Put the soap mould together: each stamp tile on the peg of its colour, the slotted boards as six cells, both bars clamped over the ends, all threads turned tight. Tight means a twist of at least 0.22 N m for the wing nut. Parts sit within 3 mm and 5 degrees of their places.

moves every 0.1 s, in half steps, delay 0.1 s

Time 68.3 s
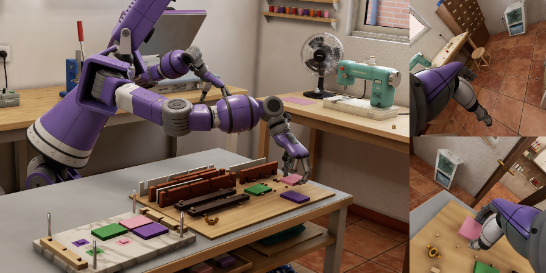C515 R571646670499600499566500425047t514514624i524576625m507576625r490542556e482605680 L514631852500600500400500499096t515512623i521394624m504394625r487393622e437614899

B466469449
B466469448
B469471451
Rt502515498r500501499 B475477460
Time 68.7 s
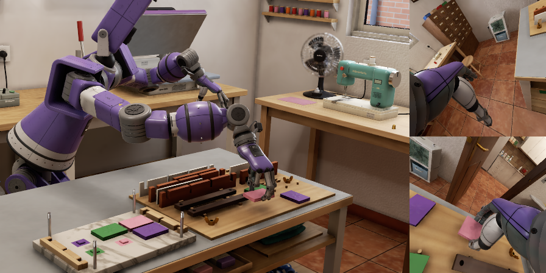C515 R539646634500600500555500416047t514514624i524576625m507576625r490542556e454605658 L509631822500600500401500514096t515512623i521394624m504394625r487393622e441614880

B483484472
B492492486
hold
R504500501
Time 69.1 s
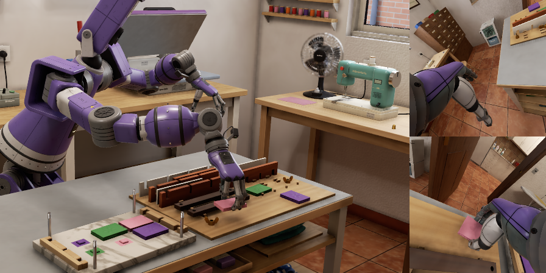C515 R522646618500600500549500413047t515514624i524576625m507576625r490543555e435605646 L506631808500600500402500521096t515512623i521394624m504394625r487393622e442614869

hold
hold
hold
hold
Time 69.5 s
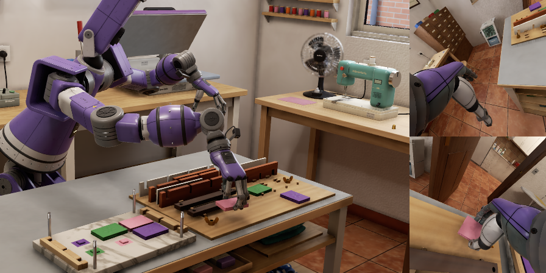C515 R523646619500600500549500413047t515514624i524576625m507576625r490543555e436605646 L506631809500600500402500521096t515512623i521394624m504394625r487393622e442614869

hold
R500482500
R497464497
R486448490500498500500
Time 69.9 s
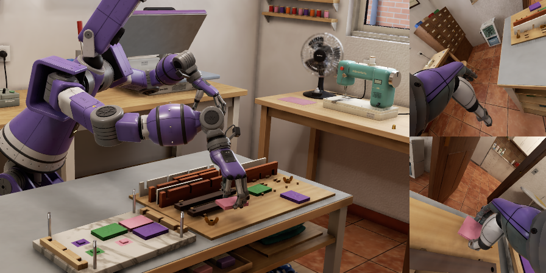C515 R523644618500600500549500413047t515514624i524576625m507576625r490543555e436604646 L506631809500600500402500521096t515512623i521394624m504394625r487393622e442614869

R469448479502496501500
R440460456504494501500
R414478436505492504500
R400492426505490504500
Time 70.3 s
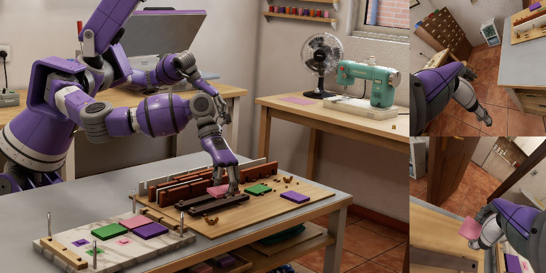C515 R514635612499600501552501414047t515514624i524576625m507576625r490543555e430601642 L506631809500600500402500521096t515512623i521394624m504394625r487393622e442614869

R396494425505488504500
R395496425507488504500
R398496428507488504500e414482474
R398494426505488504500
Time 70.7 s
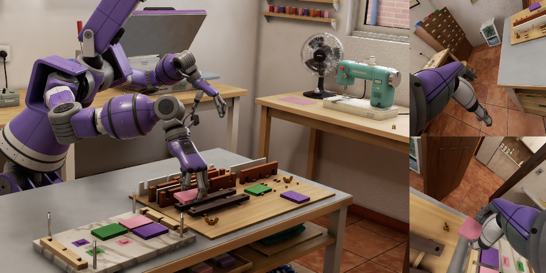C515 R493634597496600505559506419047t515514624i524576625m507576625r490543555e411600633 L506631809500600500402500521096t515512623i521394624m504394625r487393622e442614869

R396494425505488504500
R398496426505490505500
R400498426505490505500
R407508432505490504500
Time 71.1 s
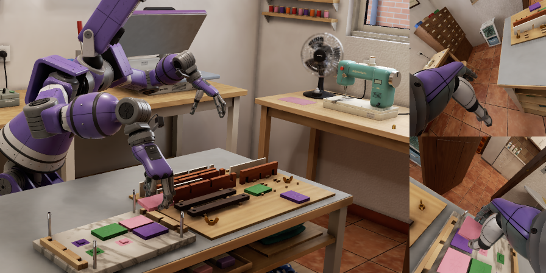C515 R472633581493599508565511425047t515514624i524576625m507576625r490543555e395596630 L506631809500600500402500521096t515512623i521394624m504394625r487393622e442614869

R421524442505492504500
R446546462
R474562482499498502500
R490560493
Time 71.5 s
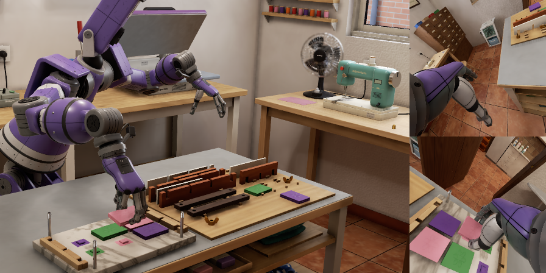C515 R458639571490599510568514428047t515514624i524576625m507576625r490543555e388595629 L506631809500600500402500521096t515512623i521394624m504394625r487393622e442614869

R499542498
R500522500
hold
hold
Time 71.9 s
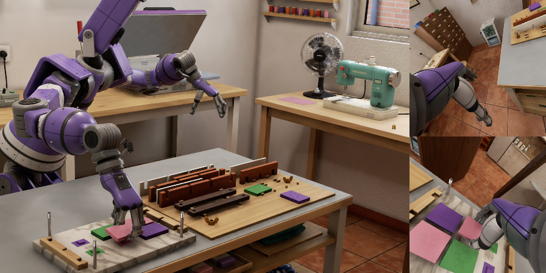C515 R457647571490599510568514428047t515514624i524576625m507576625r490543555e387597629 L506631809500600500402500521096t515512623i521394624m504394625r487393622e442614869

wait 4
R502500501
hold
hold
hold
R499508498500498500500
R499516498498496499500
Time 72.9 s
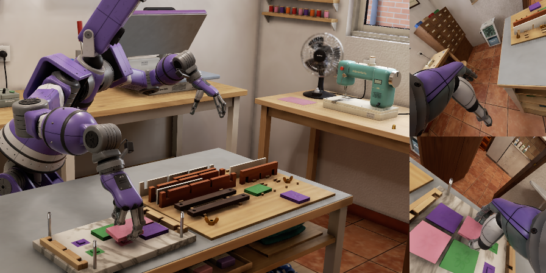C515 R457647571490599510568514428047t515514624i524576625m507576625r490543555e387597629 L506631809500600500402500521096t515512623i521394624m504394625r487393622e442614869

R499518498
R498514499
R500512500
R500512500
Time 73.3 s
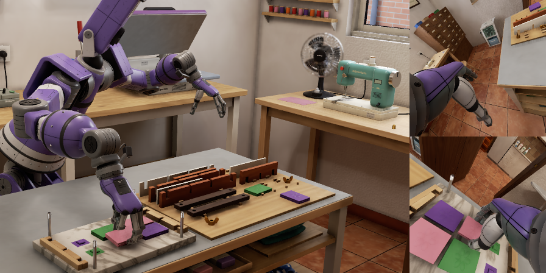C515 R457650570490599509570513429047t515514624i524576625m507576625r490543555e387597629 L506631809500600500402500521096t515512623i521394624m504394625r487393622e442614869

hold
R500502500t500515498
hold
hold
Rt500508500i500496500m500496499
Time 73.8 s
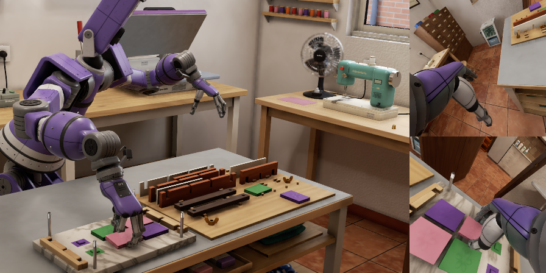C515 R457651570490599509570513429047t515514624i524576625m507576625r490543555e387598629 L506631809500600500402500521096t515512623i521394624m504394625r487393622e442614869

Rt501500500i500500501m500499500
Rt500499500i500501500m500501500
Rt500498500i500502500m500502500
Rt500499500i500503499m500503500
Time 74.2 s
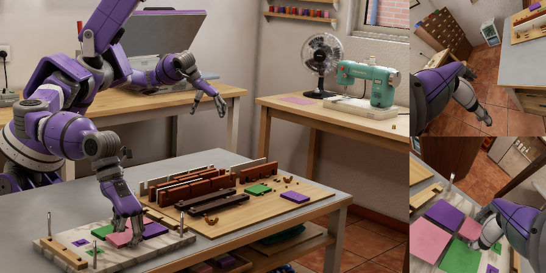C515 R457651570490599509570513429050t515511624i524577626m507577626r490543555e387598629 L506631809500600500402500521096t515512623i521394624m504394625r487393622e442614869

Rt500498500i500503500m500503500
Rt500493500i500511500m500508500r500498504
Rt500492500i499511500r500497506
Rt500496500i499512499m500506500r500497507
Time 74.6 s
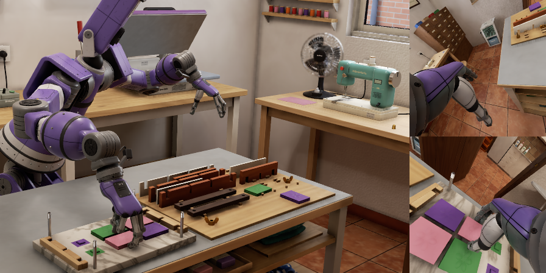C515 R457651570490599509570513429060t515507624i524582626m507583626r490542557e387597629 L506631809500600500402500521096t515512623i521394624m504394625r487393622e442614869

Rt500501500r500499506
R500496500i500505499r500500504
R500484500t500502500m499501500r500500503
R500462500i500498501r500500502
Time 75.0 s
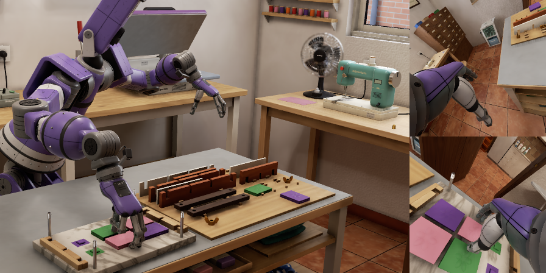C515 R457651570490599509570513429068t515506624i523591625m507586625r490540565e386597629 L506631809500600500402500521096t515512623i521394624m504394625r487393622e442614869

R500440500i500496501
R500428500i500495501
R500428500
R500438500
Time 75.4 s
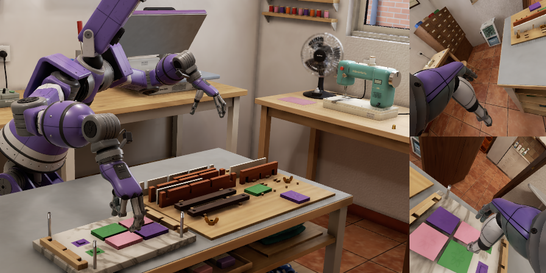C515 R457638570490599509570513429065t515507624i523587626m506586625r490540566e387596629 L506631809500600500402500521096t515512623i521394624m504394625r487393622e442614869

R500458500
R502474501
hold
hold
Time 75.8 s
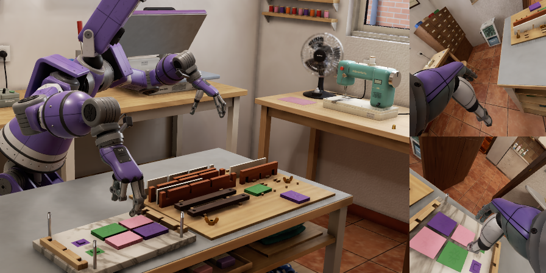C515 R457630570490599509570513429065t515507624i523586626m506586625r490540566e389595629 L506631809500600500402500521096t515512623i521394624m504394625r487393622e442614869

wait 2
B501501501
B504504505
R500500500 B510510513
B518517523
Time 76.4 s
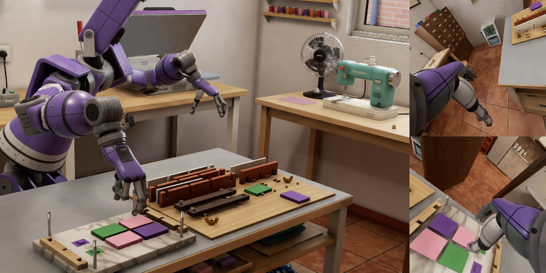C515 R460630572490599509570513430065t515507624i523586626m506586625r490540566e390595630 L507631810500600500402500520096t515512623i521394624m504394625r487393622e442614870

B526525533
B531530540
B534535545
B536537547
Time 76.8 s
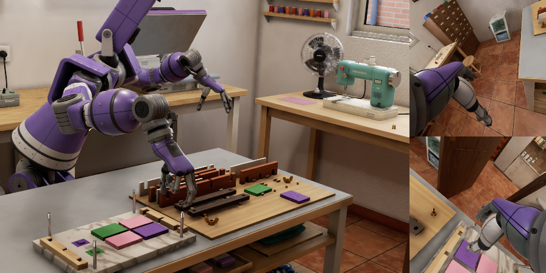C515 R491630589489599508577513437065t515507624i523586626m506586625r490540566e412595638 L514631831500600500401500510096t515512623i521394624m504394625r487393622e443614882

B536537548
B535536547
B532533543
B528528537
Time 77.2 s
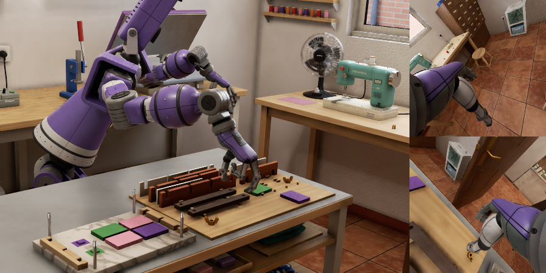C515 R530630618488599506585513448065t515507624i523586626m506586625r490540566e445595656 L520631861500600500400500496096t515512623i521394624m504394625r487393622e443614902

B522521528
B515514519
B507506509
hold
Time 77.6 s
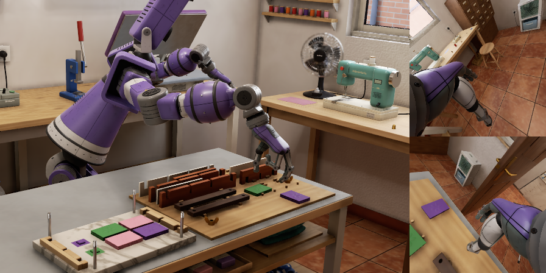C515 R550630636487599505588513455065t515507624i523586626m506586625r490540566e466595670 L522631878500600500401500489096t515512623i521394624m504394625r487393622e442614914

hold
hold
hold
hold
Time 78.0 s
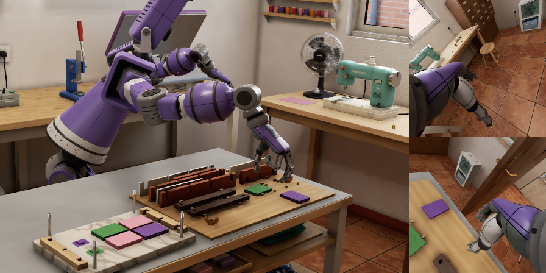C515 R550630635488599505588513455065t515507624i523586626m506586625r490540566e466595670 L522631877500600500401500489096t515512623i521394624m504394625r487393622e442614915

hold
hold
R507506510499490498500t500499500i500501500m500502500
R516514523499476498500
R527522539497462495500
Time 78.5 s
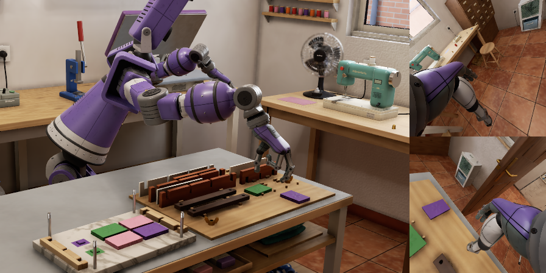C515 R550631636488599504589512457065t515507624i523586626m506587625r490540566e466595670 L522631877500600500401500489096t515512623i521394624m504394625r487393622e442614915

R535528552497452495500
R541534559498442493500
R541536561498440491500
R541536561498440491500
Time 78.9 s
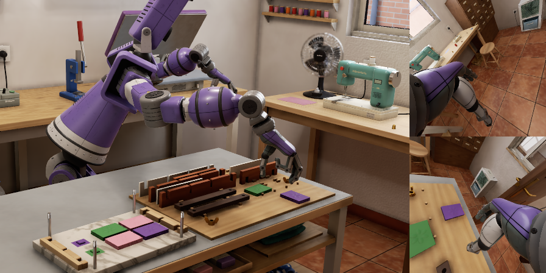C515 R557636646491600499599509488067t515506624i523587626m506588625r490540566e468597671 L522631877500600500401500489096t515512623i521394624m504394625r487393622e442614915

R541534559498442491500
R540534557500444492500
R535530552500448494500
R528524541500458494500
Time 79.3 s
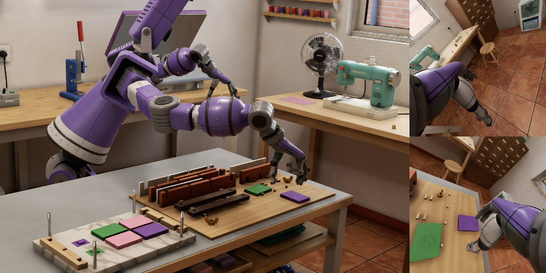C515 R566643658498600496595503530067t515506624i523587626m506588625r490540566e475602674 L522631877500600500401500489096t515512623i521394624m504394625r487393622e442614915

R519516528499470496500
R509508513499486498500
hold
R500500500500500500500
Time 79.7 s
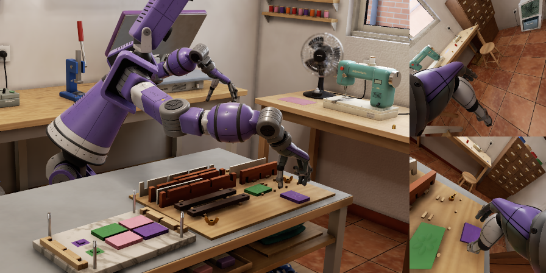C515 R570647665503600495586500550067t515506624i523587626m506588625r490540566e482604678 L522631877500600500401500489096t515512623i521394624m504394625r487393622e442614915

hold
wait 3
R498500499
R499500498
R499500498
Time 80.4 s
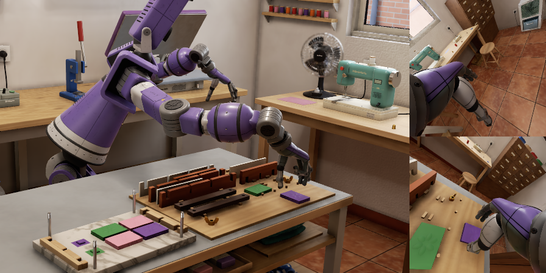C515 R570647665503600495586500550067t515506624i523587626m506588625r490540566e481604678 L522631877500600500401500489096t515512623i521394624m504394625r487393622e442614915

hold
hold
R502512501500496500500
R501524502500494500500
R503532503
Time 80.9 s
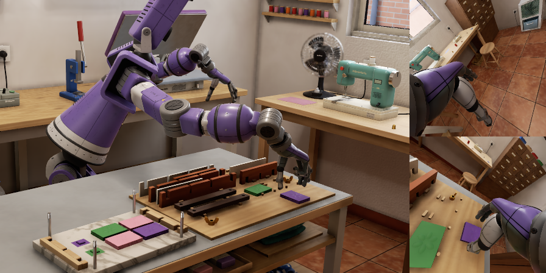C515 R570649664503600495586500552067t515506624i523587626m506588625r490540566e482605678 L522631878500600500401500489096t515512623i521394624m504394625r487393622e442614915

R502530499500498500500
R501526498
R501520498
R500512500
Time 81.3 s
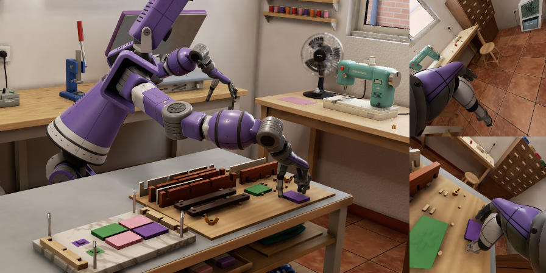C515 R570654664503600496585500553067t515506624i523587626m506588625r490540566e483607680 L522631877500600500401500489096t515512623i521394624m504394625r487393622e442614915

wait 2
Ri501501500
Rt500503500i501499500m500497500
Rt500505500i500497500m500495500
Ri500496500
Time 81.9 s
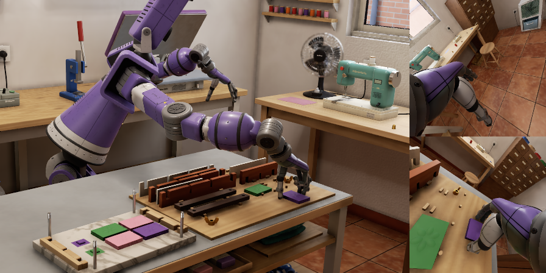C515 R570655665503600496585500553065t515507624i524587626m506587625r490540566e483607680 L522631877500600500401500489096t515512623i521394624m504394625r487393622e442614915

Rt500504500i500496500m500495500
Rt500504500i500496500m500495500
Rt500504500i500496500m500495500
Rt500504500i500496500m500495500
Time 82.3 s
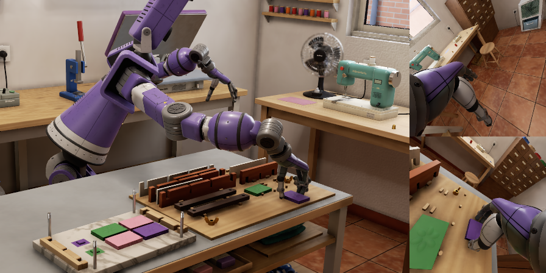C515 R570655665503600496585500553055t515512624i524584626m506581625r490540566e483607680 L522631878500600500401500489096t515512623i521394624m504394625r487393622e442614915

Rt500499500i500495500m501500500
hold
Ri500495500
Ri500495500
Ri500495500
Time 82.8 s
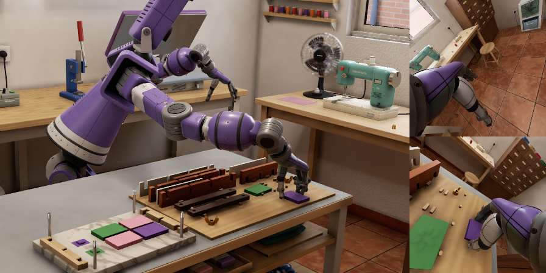C515 R570655665503600496585500553053t515512625i524579626m507581626r490540566e483607680 L522631878500600500401500489096t515512623i521394624m504394625r487393622e442614915

Ri500494500
Ri500494500
Rt500501500i500499500m500499500
Rt500507499i499497499m499496499r500500499
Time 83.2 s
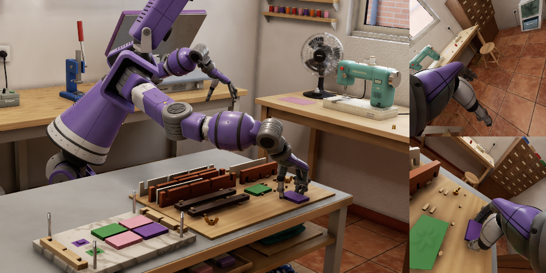C515 R571655665503600496585500553052t515511625i524576626m507581626r490540566e483607680 L522631878500600500401500489096t515512623i521394624m504394625r487393622e442614915

Rt500513499i499495499m499494499r500500497
Rt501516498i499492498m500493498
R501500498t501514499r500500497
R501490498t501515498i499490498m500492498r500500497
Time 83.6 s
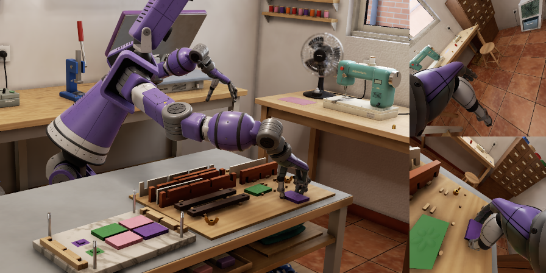C515 R570655665503600496585500553048t515514624i524576625m506579625r490540563e483607680 L522631878500600500401500489096t515512623i521394624m504394625r487393622e442614915

R500480500i499491499
R500474500r500500497
R500476500r500501497
R500486500
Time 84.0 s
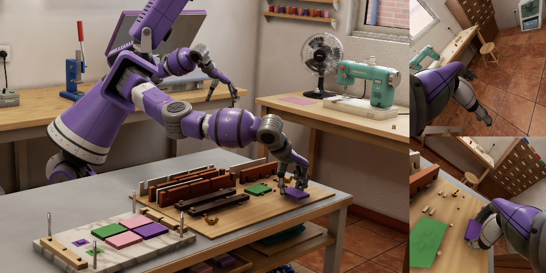C515 R570652664503600495585500553048t515514624i523575625m506578625r490540560e483606679 L522631877500600500401500489096t515512623i521394624m504394625r487393622e442614915

hold
Rr500501498
hold
B499499500
Rm500494499r500501499 B495496500
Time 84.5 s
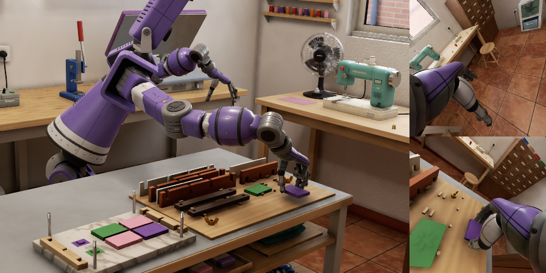C515 R570650664503600496585500553048t515514624i523575625m506578625r490542557e483606679 L522631877500600500401500489096t515512623i521394624m504394625r487393622e442614915

B487491500
B477484499
R497498497 B468477499
B461471499
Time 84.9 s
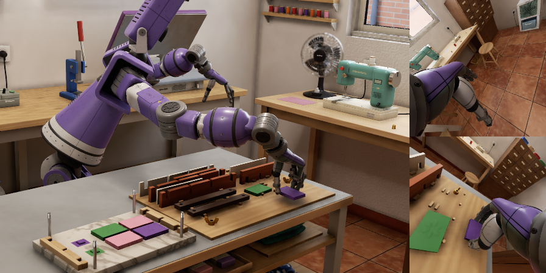C515 R565651659502600495585500553048t515514624i523575625m506578625r490543556e479606675 L516631872500600500401500489096t515512623i521394624m504394625r487393622e437614911

B455466499
B453465499
B452464499
B452465499
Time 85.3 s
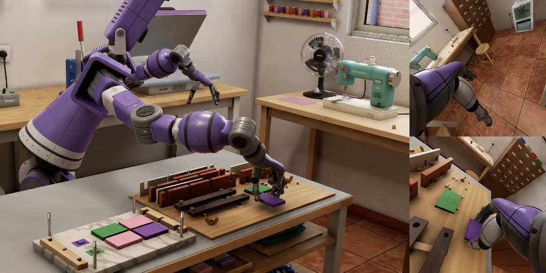C515 R547650643503600496585500553048t515514624i523575625m506578625r490543556e462606660 L499631856500600500401500489096t515512623i521394624m504394625r487393622e422614896

B454467499
B460470499
B468475499
B476482500
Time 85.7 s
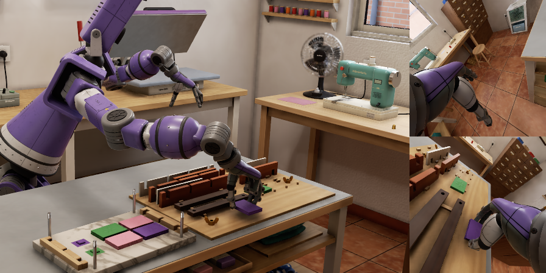C515 R530650627503600496585500552048t515514624i523575625m506578625r490543556e445606644 L483631840500600500401500490096t515512623i521394624m504394625r487393622e405614880

B485489500
hold
hold
hold
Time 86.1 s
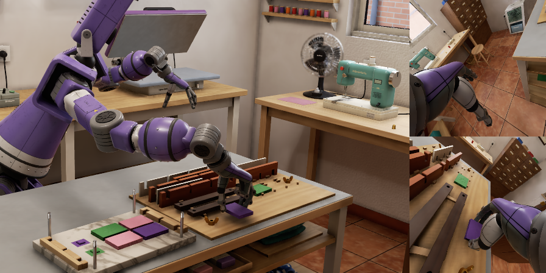C515 R525650622503600496585500552048t515514624i523575625m506578625r490543556e438606638 L478631836500600500401500490096t515512623i521394624m504394625r487393622e398614874

hold
hold
hold
hold
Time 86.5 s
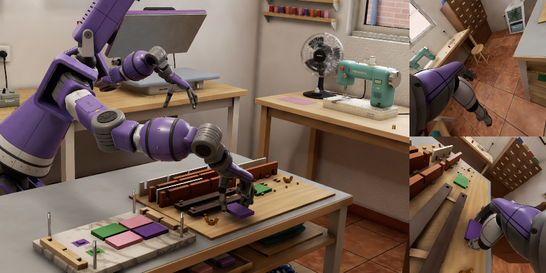C515 R525650623503600496585500552048t515514624i523575625m506578625r490543556e438606638 L478631836500600500401500490096t515512623i521394624m504394625r487393622e399614874

R500498500
R498482499
R493466496500504500500
R468462481500516500500
R439470464500530500500
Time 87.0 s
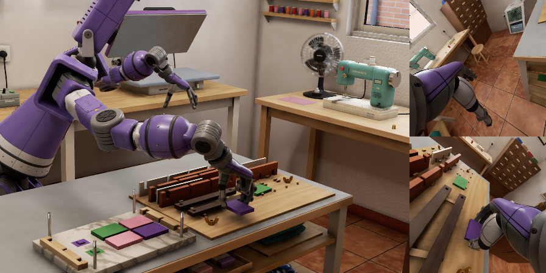C515 R525647622503600496586500552048t515514624i523575625m506578625r490543556e437604638 L478631836500600500401500490096t515512623i521394624m504394625r487393622e399614874

R409484447500544500500t500515498i500491499
R392494440500552500500
R382498438502554501500
R381500435502556499500e384394490
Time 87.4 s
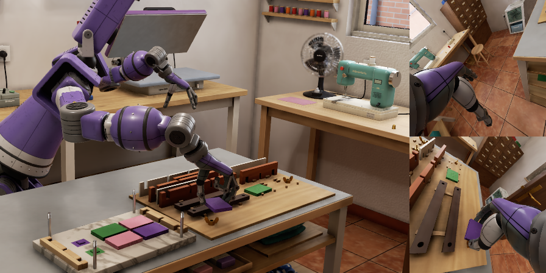C515 R508643613501600494597500525048t515514624i524575626m507578625r490543556e415595627 L478631836500600500401500490096t515512623i521394624m504394625r487393622e399614874

R384502434502556499500
R384502434502556501500
R382500433499556502500
R382500433500556500500
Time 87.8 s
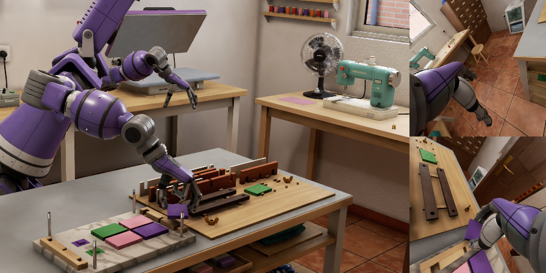C515 R484643599500600495599500485048t515514624i524575626m507578625r490543556e393575628 L478631836500600500401500490096t515512623i521394624m504394625r487393622e399614874

R382500433500558500500
R382500431502558501500
R384500434499556502500
R389502437499554502500
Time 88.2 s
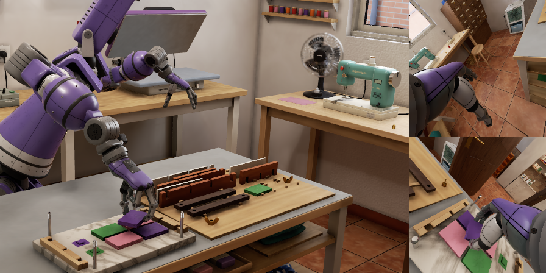C515 R460643585498600496585499447048t515514624i524575626m507578625r490543556e384561634 L478631836500600500401500490096t515512623i521394624m504394625r487393622e399614874

R396502442499552502500
R413506448500544500500
R443516465500528500500
R473524484
